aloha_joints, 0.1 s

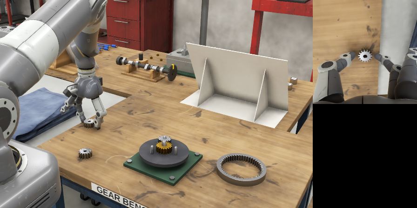R joints -5 66 32 70 -54 63 -51, 686 261 874, 0 0 -100, 23 97 0, 56, tips 0 -40 175, 30 121 160, 0 39 178, -30 124 157. Torso joints 846. Base. Camera -283 -513 1500, 81 42 -42, 46 -89 1
[-0.079, 1.157, 0.562, 1.222, -0.945, 1.103, -0.888, 0.37, 0.000, -0.040, 0.175, 0.030, 0.121, 0.160, 0.000, 0.039, 0.178, -0.030, 0.124, 0.157, 0.846, 0.000, 0.000, 0.000]

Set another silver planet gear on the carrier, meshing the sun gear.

[-0.080, 1.157, 0.562, 1.221, -0.945, 1.102, -0.887, 0.37, 0.000, -0.041, 0.175, 0.030, 0.126, 0.156, 0.000, 0.039, 0.178, -0.030, 0.124, 0.157, 0.846, 0.000, 0.000, 0.000]
